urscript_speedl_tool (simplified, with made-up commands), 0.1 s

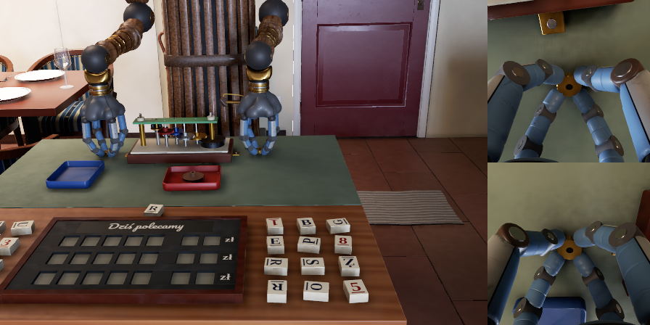R -439 559 1523, 0 100 0, 64 0 -77, 23, tips 0 -20 179, 22 0 178, 0 22 178, -21 0 178. L 34 559 1508, 0 100 0, -60 -1 80, 23, tips 0 22 178, 21 0 179, 0 -20 179, -21 0 179. Base. Camera 1337, -1 37 93, 100 3 0

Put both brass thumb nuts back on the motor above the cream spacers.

right: speedl(in_tool([0.000, 0.000, 0.000, 0.00, 0.00, 0.00]), a=5)
right: rq_move(244)
right: set_thumb([0.000, 0.000, 0.000])
right: set_index([0.000, 0.000, 0.000])
right: set_middle([0.000, 0.000, 0.000])
right: set_ring([0.000, 0.000, 0.000])
left: speedl(in_tool([0.000, 0.000, 0.000, 0.00, 0.00, 0.00]), a=5)
left: rq_move(245)
left: set_thumb([0.000, 0.000, 0.000])
left: set_index([0.000, 0.000, 0.000])
left: set_middle([0.000, 0.000, 0.000])
left: set_ring([0.000, 0.000, 0.000])
set_base([0.000, 0.000, 0.00])
